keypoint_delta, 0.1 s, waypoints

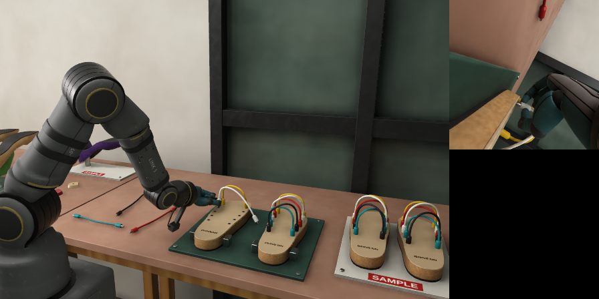R -13 407 949, 89 41 20, -22 0 98, 0, tips 7 30 89, 15 47 93, 5 38 53. Base. Camera 454, 0 26 97, 100 1 0

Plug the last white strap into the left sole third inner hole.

R494497498501499496499499504t500499500i500502499m500500499 B500501500
